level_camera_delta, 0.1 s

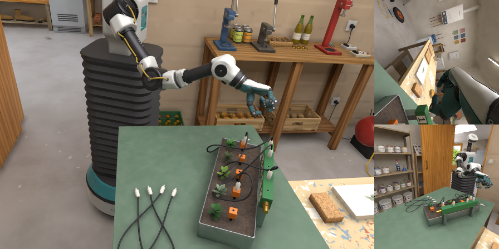R 324 507 888, 33 76 -55, 94 -27 18, 11, tips 17 29 106, 17 65 108, 6 43 74, -10 40 66, -22 39 60. Base. Camera 701, 5 54 84, 100 -9 0

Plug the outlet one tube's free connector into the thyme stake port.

R500511536523522498499t500500500i500500500m500501500r500500500l501500499 B500500500
